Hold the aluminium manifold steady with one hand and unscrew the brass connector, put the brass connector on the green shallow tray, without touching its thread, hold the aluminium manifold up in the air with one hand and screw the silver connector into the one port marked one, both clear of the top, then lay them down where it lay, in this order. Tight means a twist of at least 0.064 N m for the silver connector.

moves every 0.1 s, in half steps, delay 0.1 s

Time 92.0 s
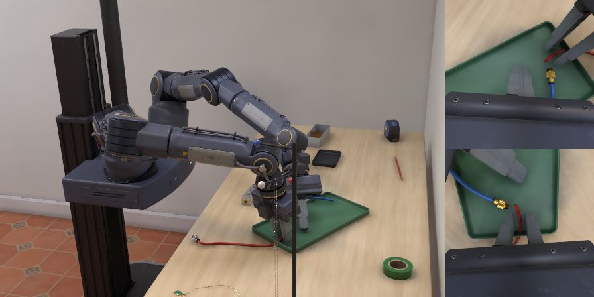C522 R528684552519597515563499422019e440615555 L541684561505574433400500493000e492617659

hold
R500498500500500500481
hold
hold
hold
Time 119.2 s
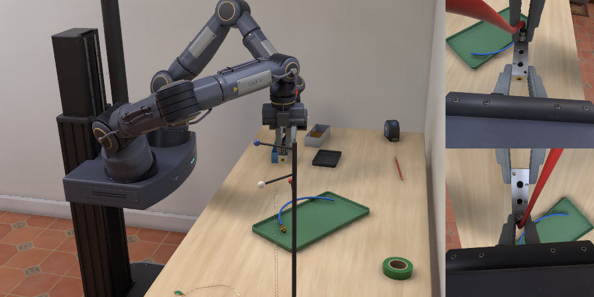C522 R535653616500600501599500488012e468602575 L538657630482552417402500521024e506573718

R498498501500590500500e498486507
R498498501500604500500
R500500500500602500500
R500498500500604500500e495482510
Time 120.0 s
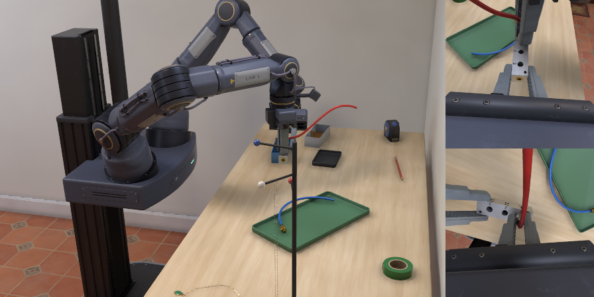C522 R535653616500600500504500400012e466593578 L538657629483553417402500520024e505573718

R500498500502604499500
R500498500502602499500e495482512
R500498500500604500500
R500498500500606500500e496482514
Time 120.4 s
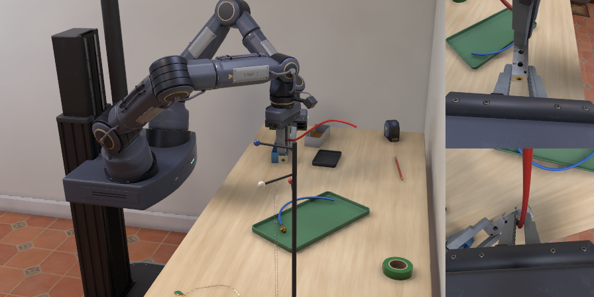C522 R535653616500600500434500425012e465589581 L538657629483553417402500520024e505573718

R500498497500606497500
R500498497500604497500e496482514 L497498503
R500498497500602500500
R499498498500606500500
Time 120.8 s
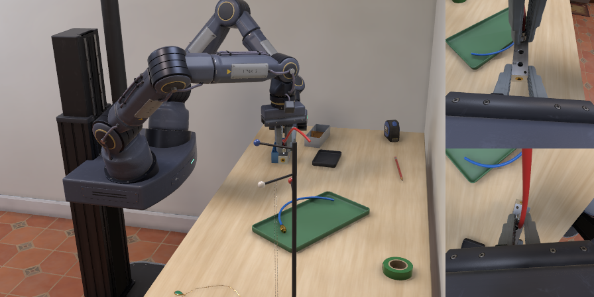C522 R535653616500600500400500493012e463584584 L538657629483552417402500520024e505573718

R499498498499606498500e496482517
R499498498499604498500
R499498498500590500500
R499498498500552500500
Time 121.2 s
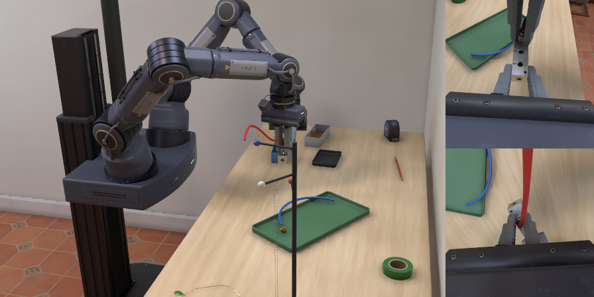C522 R535653616500600500423500563012e463580588 L537657629482552417402500521024e506573718

hold
hold
hold
R499498498499498498510
R499498498499498498507
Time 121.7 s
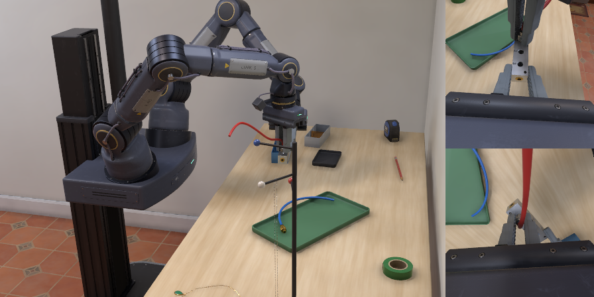C522 R535653616500600500432500574012e462579590 L537657629482552417402500521024e506573718

hold
hold
hold
hold
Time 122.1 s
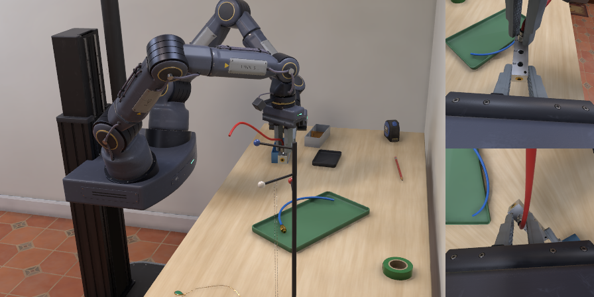C522 R535653616501600500432501573019e462579590 L537657630482552417402500521024e506573718

R498500501500490500500
R498500501500454500500e504514486
R498500501500416500500
R497498500500398500500
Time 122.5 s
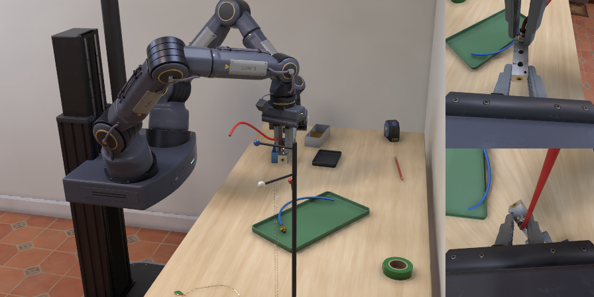C522 R535653616501600500417501556019e462580589 L537657630482552417402500521024e506573718

R498498501500396500500e507522481
R497498503499394498500
R498500501497394500500e507526481
R498498501498396501500
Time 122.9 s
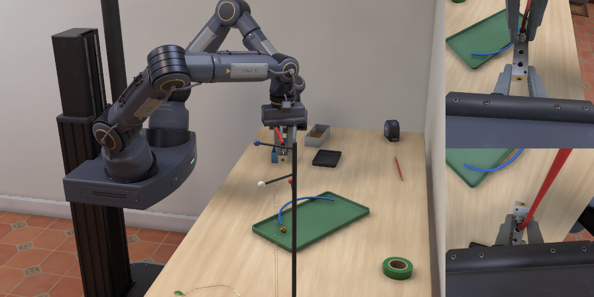C522 R535653616501600500402501482019e463583585 L537657630482552417402500521024e506573718

R498498501498396501500
R498498501500394500500e507524483
R498500501500396500500
R498500501500396500500e510528484
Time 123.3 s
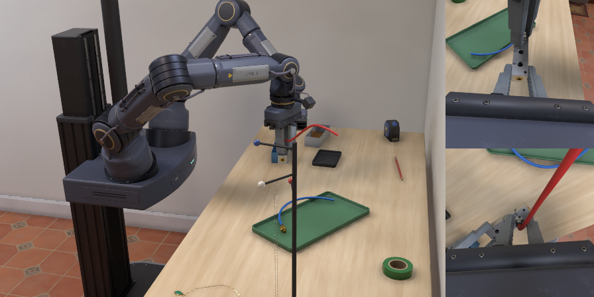C522 R535653616501600500441501419019e464588581 L537657630482552417402500521024e506573718

R498498501497396500500
R498498501497396500500
R497500503500394500500e508526488
R497500500500396500500
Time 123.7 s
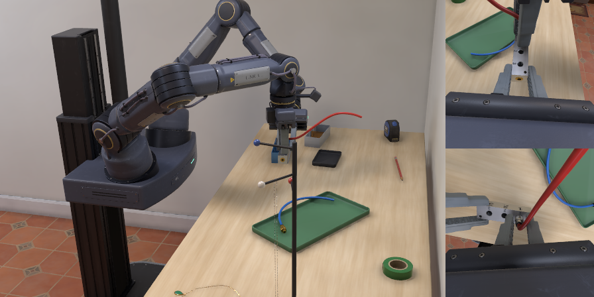C522 R535653616501600500515500401019e466592579 L537657630482552417402500521024e506573718

R497498500498396501500e509528489
R498498501497394500500
R498500501499394498500
R498498501500396500500e509524492
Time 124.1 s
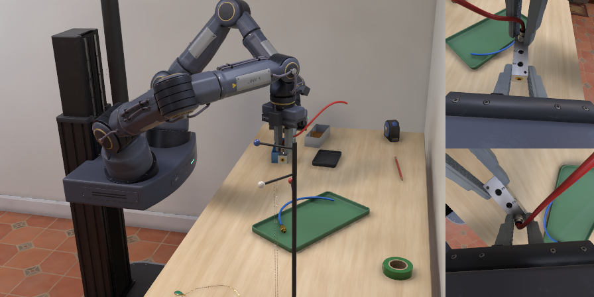C522 R535653616501600500580499440019e467598576 L537657630482552417402500521024e506573718

R498498501498406501500
R498500501500444500500
R498498501499480498500
hold
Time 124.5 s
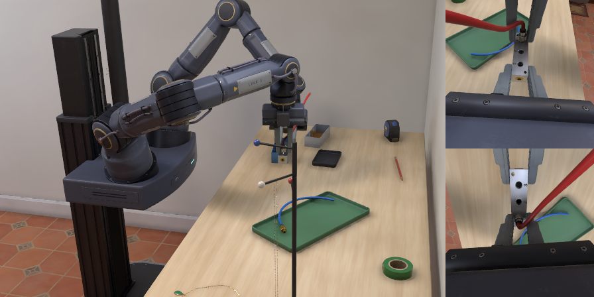C522 R535653616501600500599499489019e468601575 L537657630482552417402500521024e506573718

hold
R497498503500502500480
hold
hold
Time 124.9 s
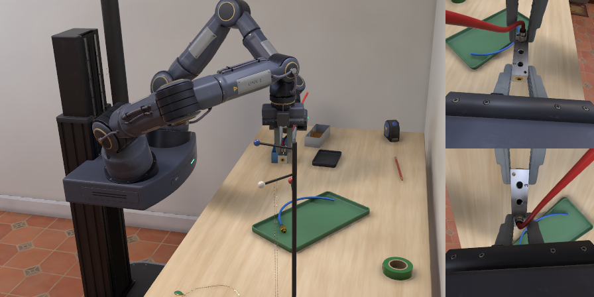C522 R535653616501600500599499489018e468601575 L537657630482552417402500521024e506573718

hold
R500498500500510500500
R498498501500546500500e501498502
R498498501500584500500
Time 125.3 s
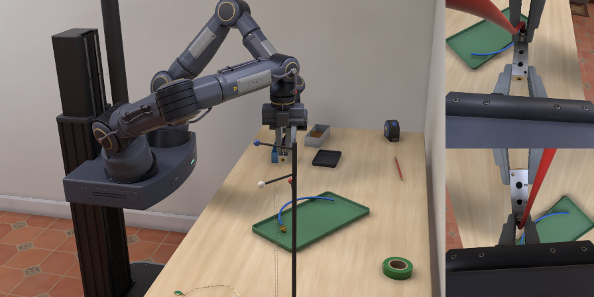C522 R535653616500600500598500482012e468601575 L538657629482552417402500521024e506573718

R498498501502600499500
R500498500502606499500e494482508
R498498501500604500500
R500498500500606500500e498482510
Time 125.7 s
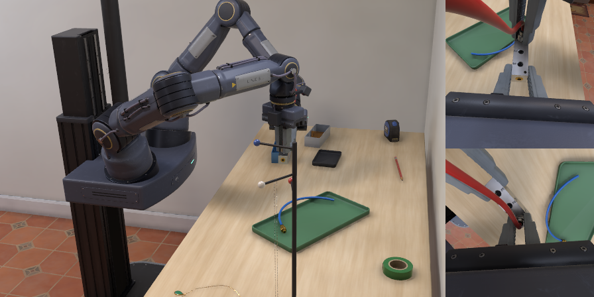C522 R535653616500600500562500421012e467597576 L538657629482552417402500520024e506573718

R498498501502606499500
R500500500502606499500e495482510
R500498500500606500500
R500498500500606500500e498482513
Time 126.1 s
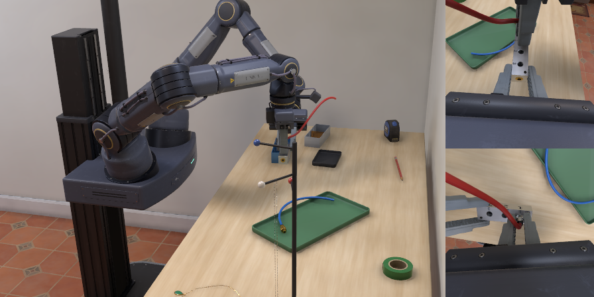C522 R535654616500600500489500401012e466593578 L538657629483552417402500520024e506573718

R500498500502606499500
R500498500502604499500
R499498498500604500500e496482514
R500498500499604498500
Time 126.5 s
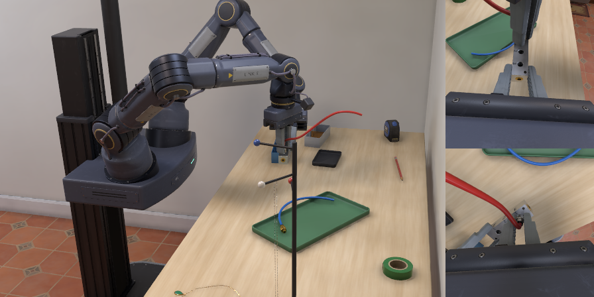C522 R535653616500600500423500436012e464588582 L538657629483552417402500520024e506573718

R499498498499606498500
R499498498502604499500e496484514
R499498498502606499500
R499498498500604500500
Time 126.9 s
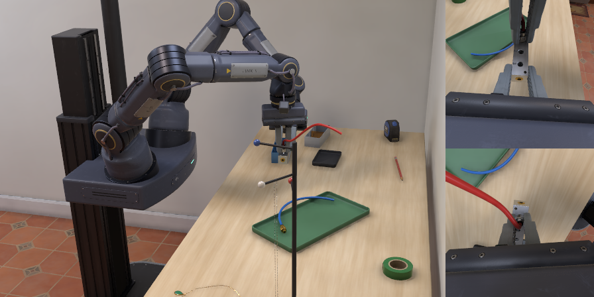C522 R535653616500600501400500509012e463583585 L537657629482552417402500521024e506573718

R500498500499604498500e499484517
R500498500499596498500
R499500498500556500500
R499498498500520500500
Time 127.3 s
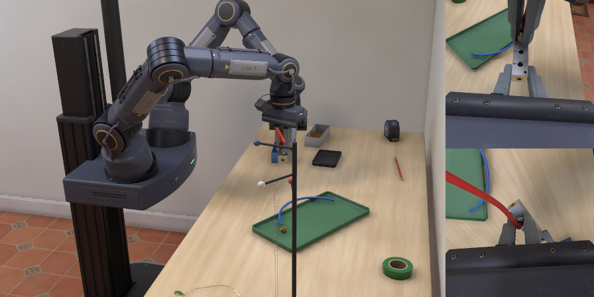C522 R535653616500600500430500571012e462580589 L537657629482552417402500521024e506573718

hold
hold
R497498500499500498510
R497498500499500498508
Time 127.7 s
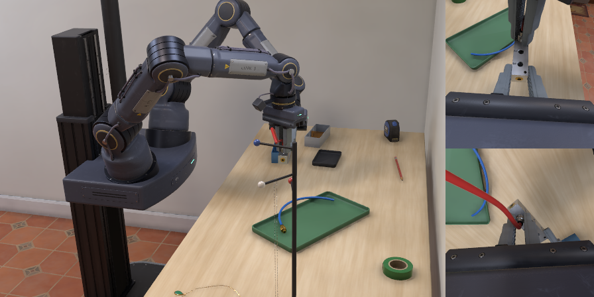C522 R535653616500600500432500574012e462579589 L537657629482552417402500521024e505573718

hold
hold
R498500501500490500500
R498500501500452500500
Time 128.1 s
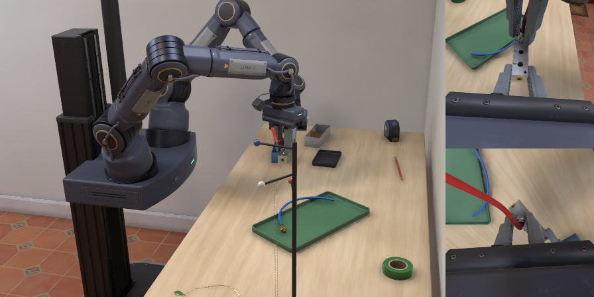C522 R535653616501600500432501573020e462579589 L537657630482552417402500521024e506573718

R498500501500414500500e508520482
R498498501500398500500
R498498501498398501500
R498498501498394501500e508524482
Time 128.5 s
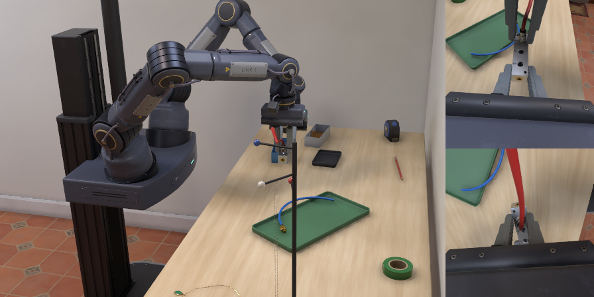C522 R535653616501600500402501521020e463582586 L537657630482552417402500521024e506573718

R498498501500396500500
R498500501500396500500e507526481
R498498501499394498500
R498500501499396498500e507524483
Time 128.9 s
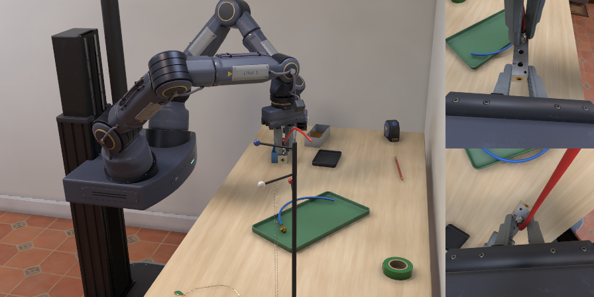C522 R535653616501600500415501447020e464586583 L537657630482552417402500521024e506573718

R497500500498398501500
R498498501498396501500e509526486
R498498501500394500500
R498498501500394500500e508526488
